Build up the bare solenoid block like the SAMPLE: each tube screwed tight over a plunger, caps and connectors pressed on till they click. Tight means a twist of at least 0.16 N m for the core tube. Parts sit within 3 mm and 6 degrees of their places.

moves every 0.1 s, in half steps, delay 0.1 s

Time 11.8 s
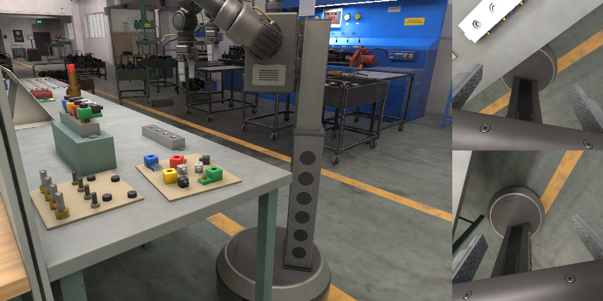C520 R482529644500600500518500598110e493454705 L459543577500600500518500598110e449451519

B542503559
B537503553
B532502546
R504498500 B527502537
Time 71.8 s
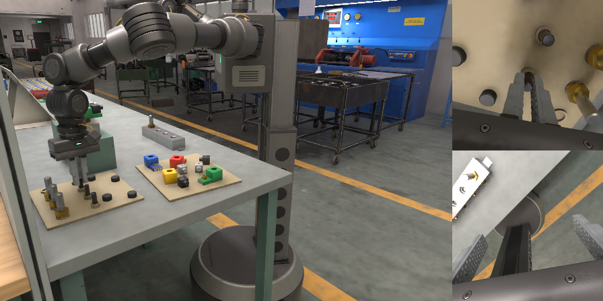C520 R438529620500600500488500599110e431454682 L401596448500600500430500429010e456500442

L516466513500488500500
L533468528500476500500
L554474549500466500500
L571480569502460499500
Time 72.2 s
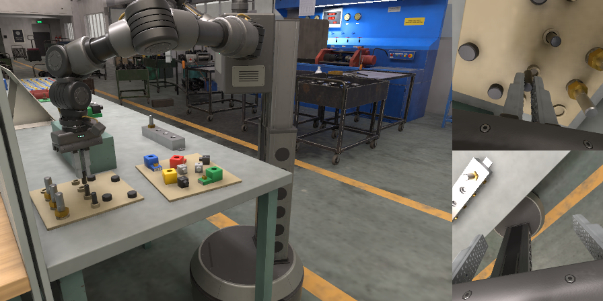C520 R438529620500600500488500599110e431454682 L405590451500600500438499422010e461497438

L578484583502456499500e536490477
L577486590502452499500
L570484595500448500500e506484498
L566484599502444499500e489478511
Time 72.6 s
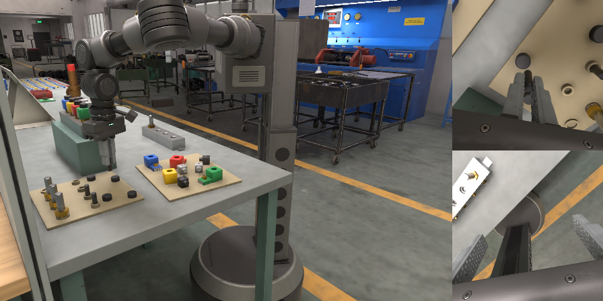C520 R438529620500600500488500599110e431455682 L418588465499600500460500408010e466496435

L559486604501442497500
L554490608501440497500
L545494613502438499500
L539498614502438499500
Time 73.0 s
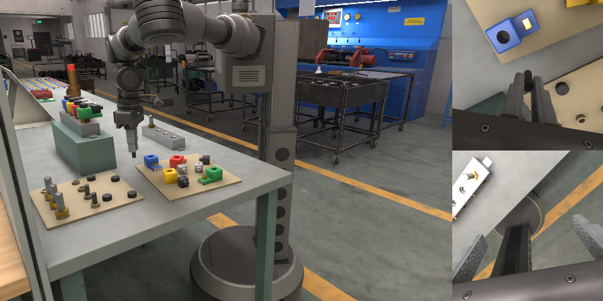C520 R438529620500600500488500599110e431454682 L431585487499600500503500400010e459493441

L532500617502436499500e418492574
L525500617501436497500e411490594
L517500618501436497500e411492607
L510500621502436499500e417496611
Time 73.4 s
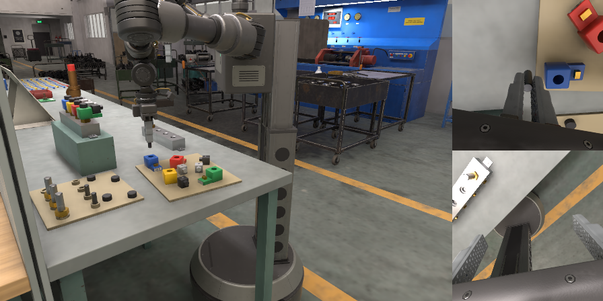C520 R438529620500600500488500599110e430454682 L437585507499600500540500408010e447492452

L503500620500436500500
L498500619500438500500
L493500617500440500500
L489500618502442499500e457496623
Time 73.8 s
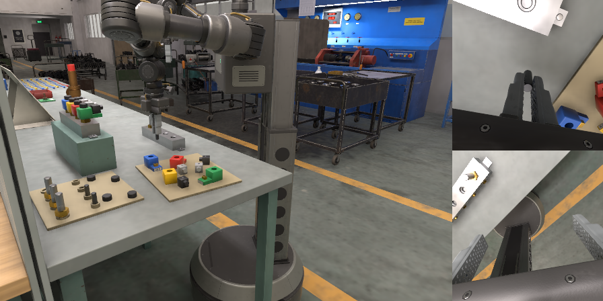C520 R438529620500600500488500599110e431454682 L438585533500600499578500437010e429491482

L482500617502444499500e468476625
L477500615501448502500e477474619
L475500609501454502500
L476498600501458502500
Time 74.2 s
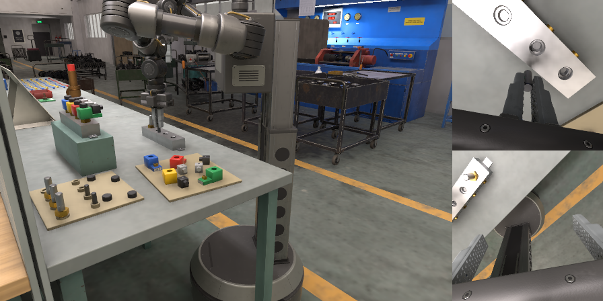C520 R438529620500600500488500599110e430454682 L435585553500600500594500465010e424488501

L480498575502462499500
L486500546502468499500
L493500520502480499500
L498500505501492502500
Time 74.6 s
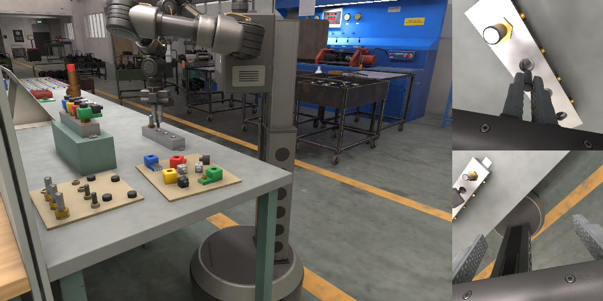C520 R438529621500600500488500599110e431454682 L431585569500600500600500491010e423490514

hold
hold
hold
L500510500
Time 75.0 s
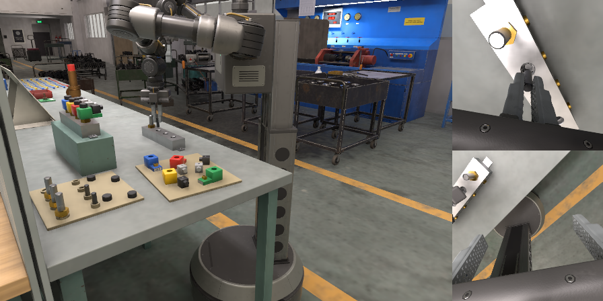C520 R438529620500600500488500599110e431454682 L431585570499600500600501495010e423490515

L500520500
L502526499
L500522500
L500518500
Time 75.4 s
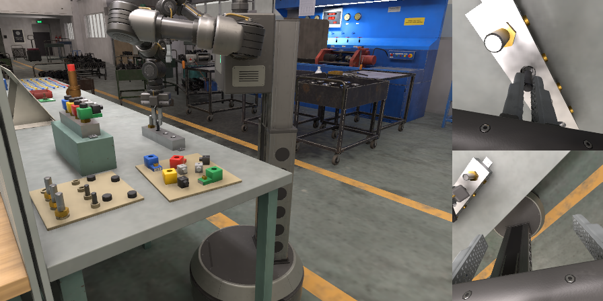C520 R438529620500600500488500599110e431454682 L431589570500600500600500495010e422492516

L500514500
L500512500
L500512500
L500508500
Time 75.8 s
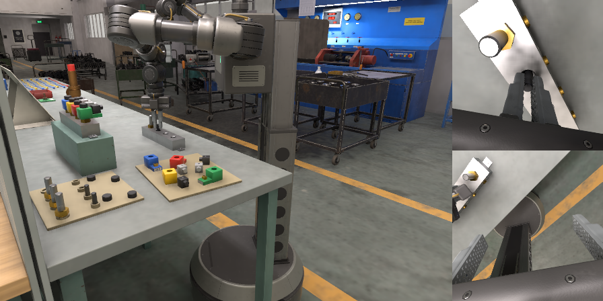C520 R438529620500600500488500599110e431454682 L431591570500600500600500495010e422495516

hold
hold
L500500500500500500511
hold
hold
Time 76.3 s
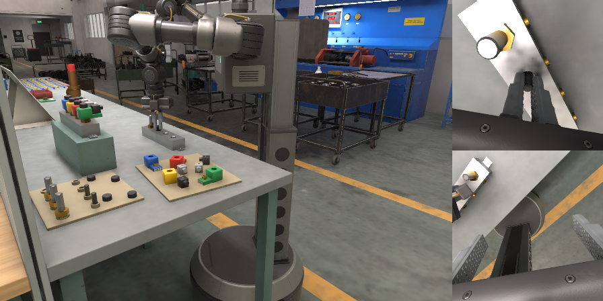C520 R438529620500600500488500599110e431454682 L431592570500600500600500495011e422496516

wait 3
L502498499
L502486499
L501474497500498500511
L504464488500492500500
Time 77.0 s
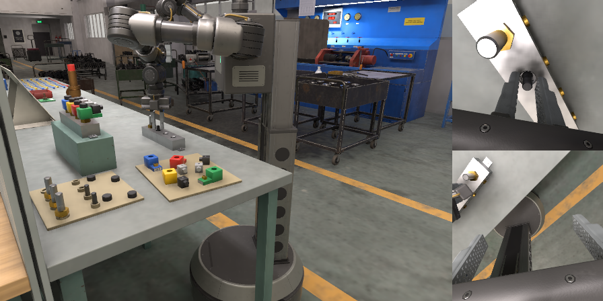C520 R438529620500600500488500599110e431454682 L431591570500600500600500495021e422494516

L509464473500484500500e505468474
L516474444500476500500e506474446
L525488417500470500500e508486423
L529498396499464498500e512498402
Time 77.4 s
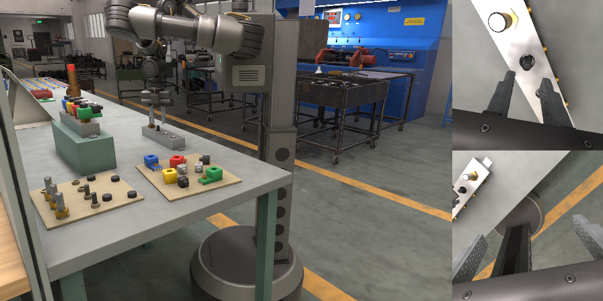C520 R438529621500600500488500599110e430454682 L432585565499600500600501504032e423490510

L528498387499460498500e519498391
L523500385500458500500e527498386
L518498385500456500500e537498382
L513498383500452500500e547498376
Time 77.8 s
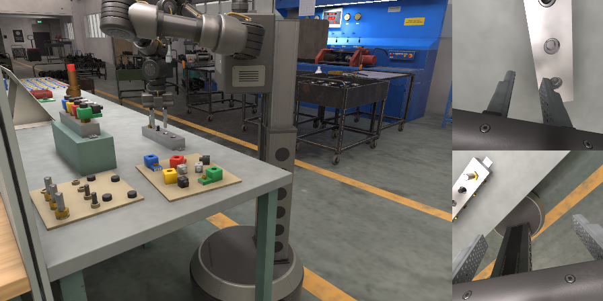C520 R438529620500600500488500599110e431454682 L437585543499600500595500530032e426489490

L509498382499450498500e557498378
L502500381499448498500e567500383
L495498381499448498500
L488498384500446500500
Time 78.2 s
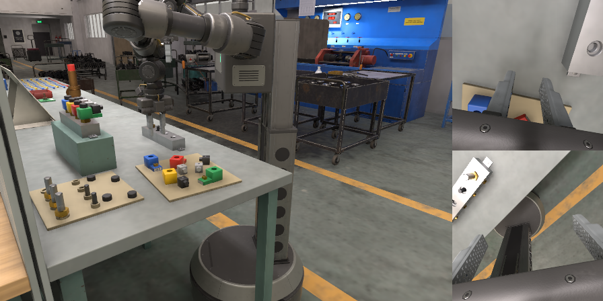C520 R438529620500600500488500599110e430454682 L439584520500600500580500560032e437489466

L482498386498446501500
L473498386498444501500
L467498386500444500500
L460498389500442500500e572500443
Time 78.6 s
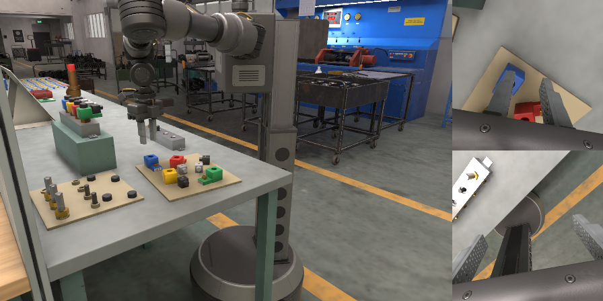C520 R438529620500600500488500599110e430454682 L435584495500600500549500587032e458491442

L454498391500442500500
L445498395498444501500
L440498399498446501500
L433498404498448501500
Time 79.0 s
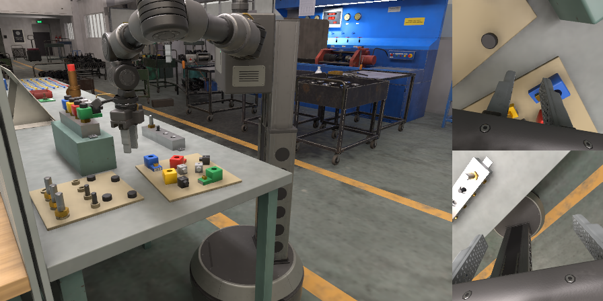C520 R438529620500600500488500599110e431454682 L427584476500600501517499599032e466491436

L427498409498448501500
L421498411500450500500
L417498417500452500500e459498527
L412498421498454501500
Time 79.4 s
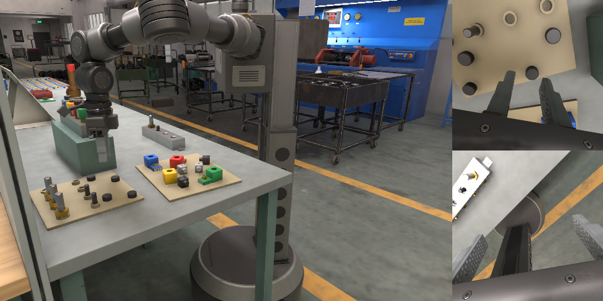C520 R438529620500600500488500599110e431454682 L411583456500600501478499597032e464493437

L409498424498458501500
L412498432498462501500
L418498440498464501500
L436498459498468501500
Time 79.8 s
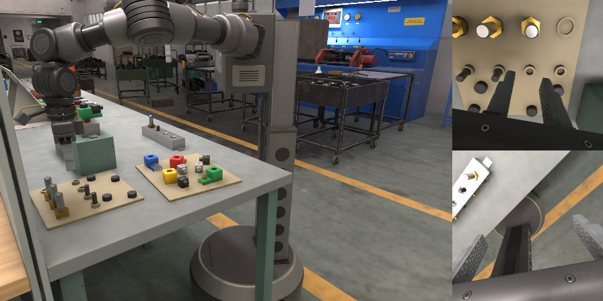C520 R438529620500600500488500599110e430454682 L394583441500600501451499587032e450495448

L456500477498474501500
L477500490498484501500
hold
hold
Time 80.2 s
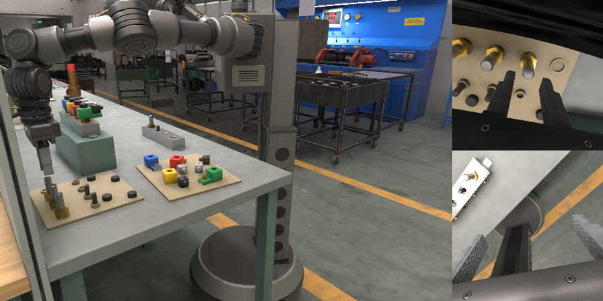C520 R437529620500600500488500599110e430454682 L387583436500600501438500578032e443498455

hold
hold
L500512500
L500526500
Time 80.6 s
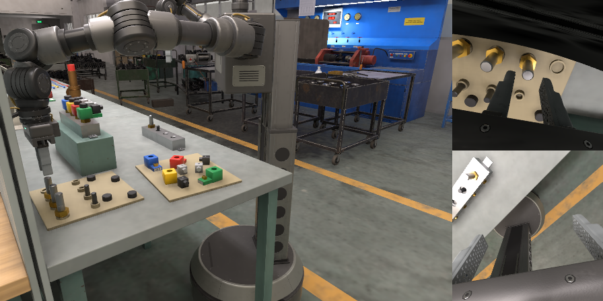C520 R438529620500600500488500599110e430454682 L387583436500600500438500578032e443498455

L500546500
L498558501
L500552500
L500534500
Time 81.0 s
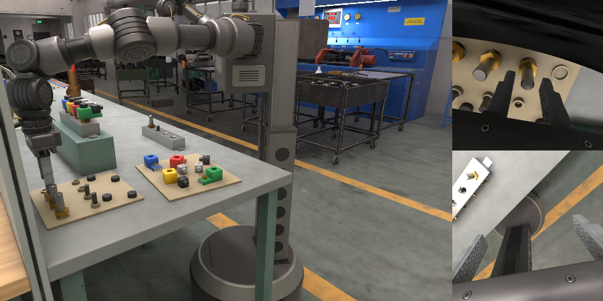C520 R438529620500600500488500599110e430454682 L386591436500600500438500578032e442504456

L500514500
hold
hold
L500500500500500500467
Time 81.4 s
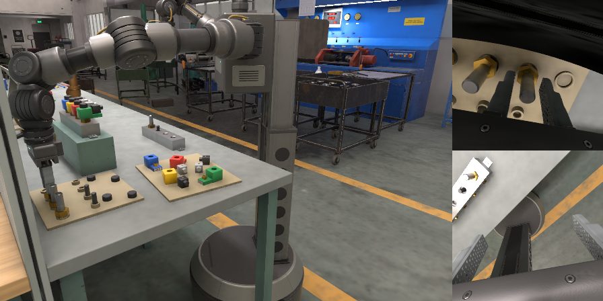C520 R438529620500600500488500599110e430454682 L386595436500600500438500578032e442507457

hold
hold
hold
hold
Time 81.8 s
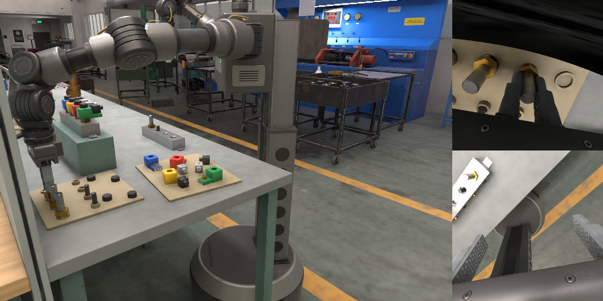C520 R438529620500600500488500599110e430454682 L386595436500600500438500578016e442507457

hold
L501484502
L506472504500502500500
L520466513500512500500
L542470529500524500500e552454442
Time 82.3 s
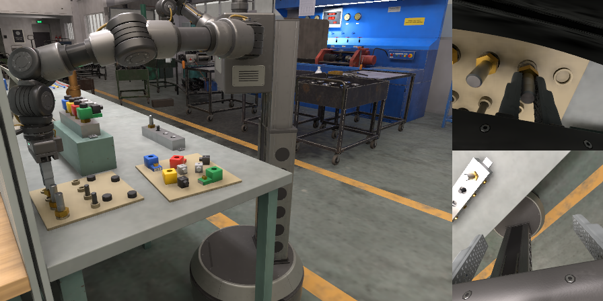C520 R437529620500600500488500599110e430454682 L388591437500600500440500580016e444503454

L567476549500530500500e574456427
L586482564500530500500e581464429
L593488577502530499500e575482440
L591488582502530499500e567482452
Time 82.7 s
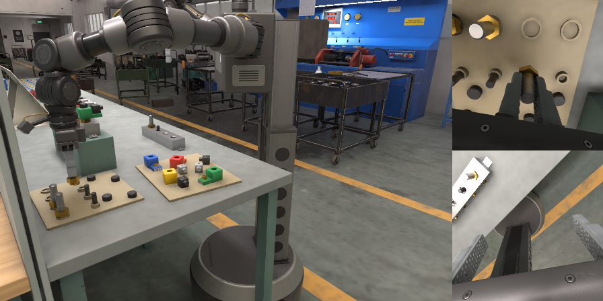C520 R438529620500600500488500599110e430454682 L400588446500600499455501589016e455497443

L590488589502532499500
L587488592502532499500
L580488597501532497500
L575488601501536497500
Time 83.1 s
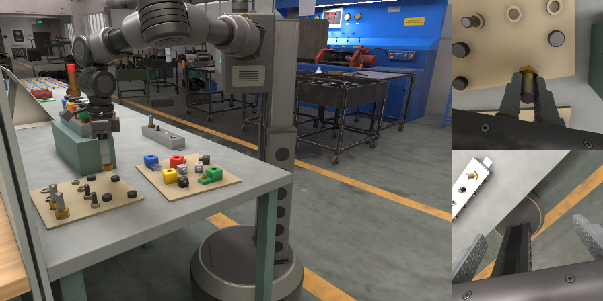C520 R438529620500600500488500599110e431454682 L417586463499600500475500597016e466495436

L566488605501544497500
L561488609502552499500e467484526
L552490613500556500500
L547490617499558498500
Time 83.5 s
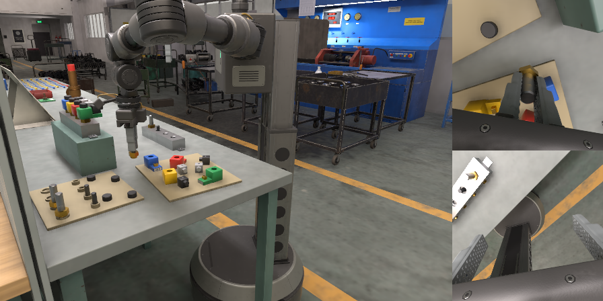C520 R438529620500600500488500599110e431454682 L430583484499600500506500600016e464493437

L538492623501558497500e417484572
L532492623501558497500e410468592
L521494623501556497500e409464606
L515492623499552498500e410474620
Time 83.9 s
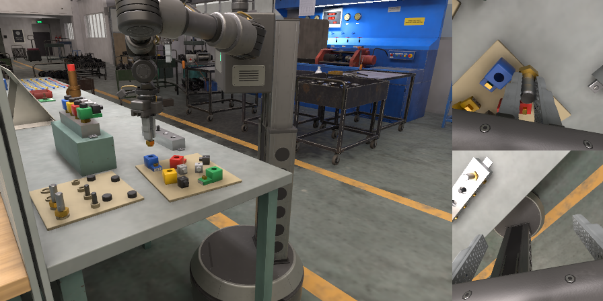C520 R438529620500600500488500599110e430454682 L438582507499600500543500590016e449489450

L508492626500546500500e419484625
L501492627500542500500e429486628
L494492625502534499500
L487492624502526499500
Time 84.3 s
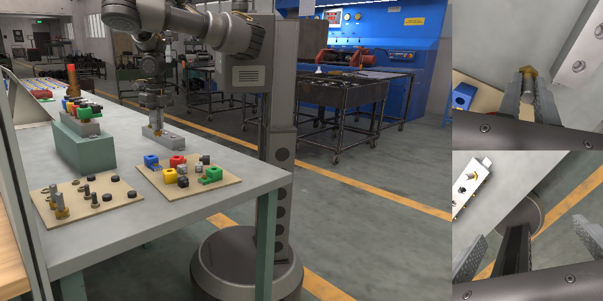C520 R438529620500600500488500599110e431454682 L439580531500600500569500573016e433484475

L481492624502514499500
L476492622500506500500
L472494617501500502500
L473496604501496502500e489500601
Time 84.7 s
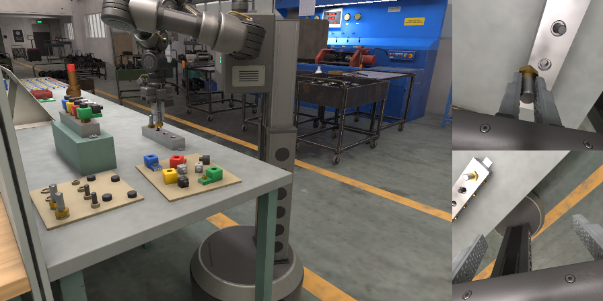C520 R438529620500600500488500599110e430454682 L434579558500600500575500566016e425484504

L477498578501492502500e495498573
L483498550500492500500e499500550
L492500523502494499500e500504522
L497500508
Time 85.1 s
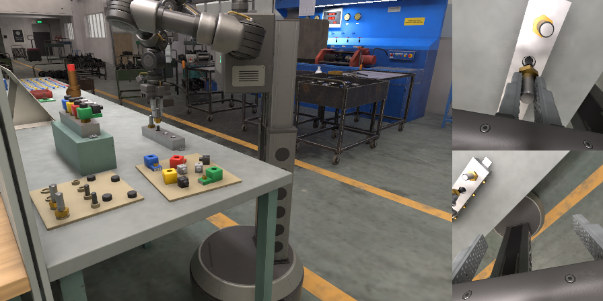C520 R438529621500600500488500599110e431454682 L431579570500600500572500570016e424484515

L500500500
hold
hold
L500506500
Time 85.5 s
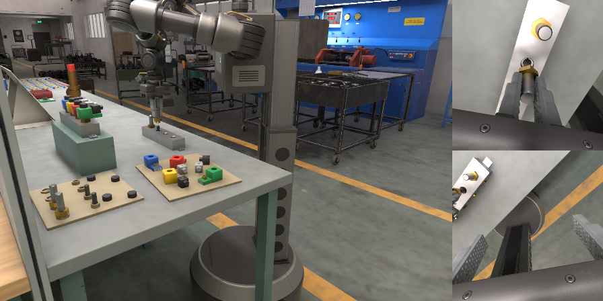C520 R438529620500600500488500599110e430454682 L431579570500600500572500570016e424484515

L501514497
L501518497
L500518500
L500520500
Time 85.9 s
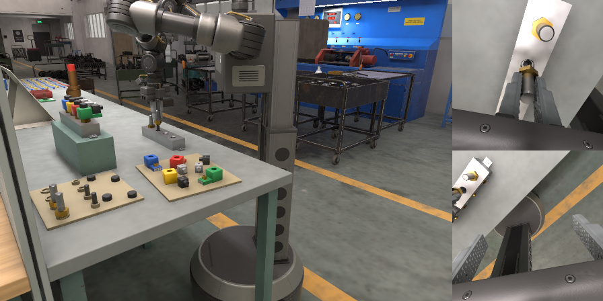C520 R438529620500600500488500599110e430454682 L431582570500600500572500570016e423487515

L500524500
L500522500
L500518500
L502512499
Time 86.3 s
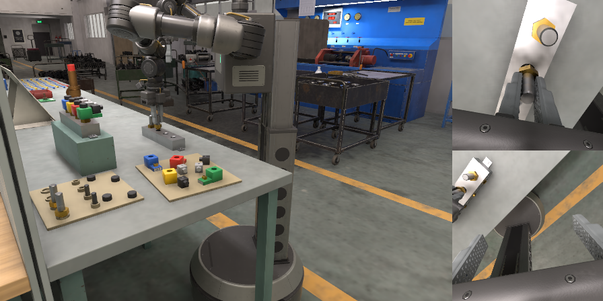C520 R438529620500600500488500599110e430454682 L431586570500600500572500570016e423490516

L502510499501508502500
L502506499501544502500
L500504500500586500500e502486506
L500504500500612500500
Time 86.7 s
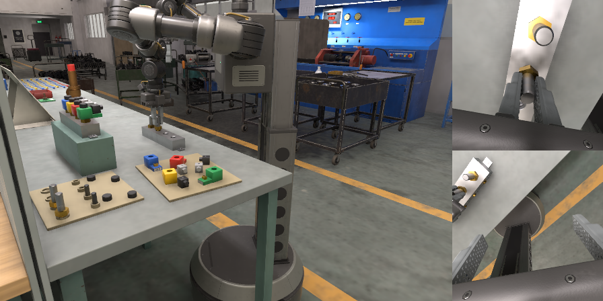C520 R438529620500600500488500599110e430454682 L431587570500600500583500556016e423491516

L500504500501618502500
L500504500501618502500e503482507
L500504500500620500500
L500504500500620500500
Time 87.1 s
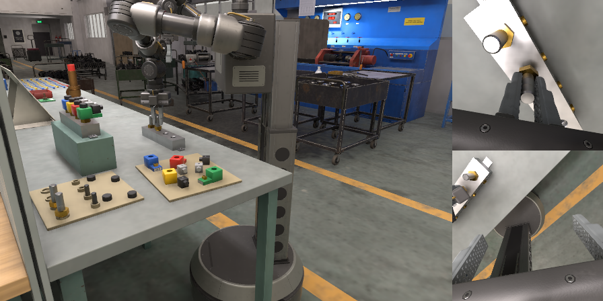C520 R438529620500600500488500599110e431454682 L431587570500600500598500481016e423487517

L500504500501618502500
L500504500501618502500e504482511
L500504500500620500500
L500504500500620500500
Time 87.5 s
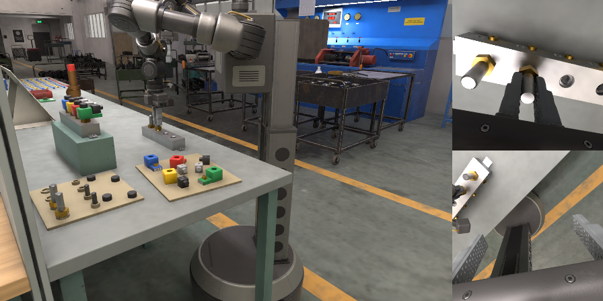C520 R438529620500600500488500599110e431454682 L431588570500600500546500411016e424483520

L500504500500620500500
L500504500500620500500e506480515
L500504500500618500500
L500504500500618500500
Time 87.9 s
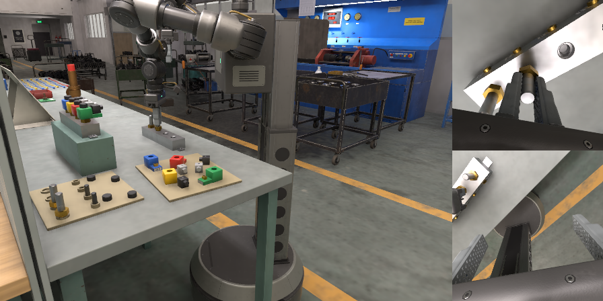C520 R438529620500600500488500599110e430454682 L431588570500600500469500405016e425479522

L500504500500620500500
L500504500500620500500e506482515
L500504500500620500500
L500504500500620500500
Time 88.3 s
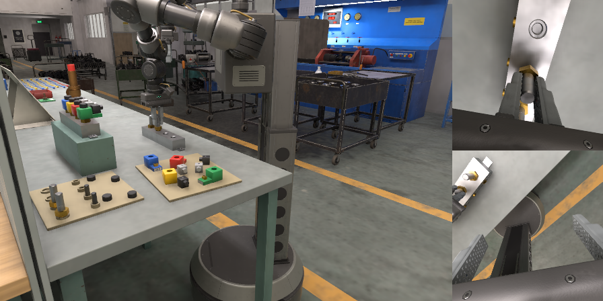C520 R438529620500600500488500599110e430454682 L431588570500600500415500448016e426477524

L500504500500618500500e499502496
L500504500500618500500
L500504500500618500500
L500504500500620500500e497506499
